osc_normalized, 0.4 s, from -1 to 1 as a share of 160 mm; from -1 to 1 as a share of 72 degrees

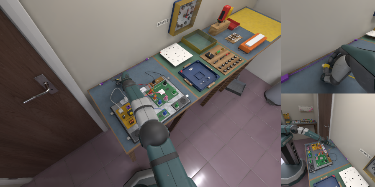R -71 833 -7, -53 36 -77, 55 83 1, 11, tips 17 29 106, 17 65 108, 6 43 74. Base. Head 77 58. Camera -45 240 742, 11 51 -85, 98 -22 0

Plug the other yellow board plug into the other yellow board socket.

[0.003, -0.005, -0.068, 0.000, 0.000, 0.000, 0.78, 0.000, 0.000, 0.000, 0.000, 0.000, 0.000, 0.000, 0.000, 0.000, 0.000, 0.000, 0.000, 0.000, 0.000]
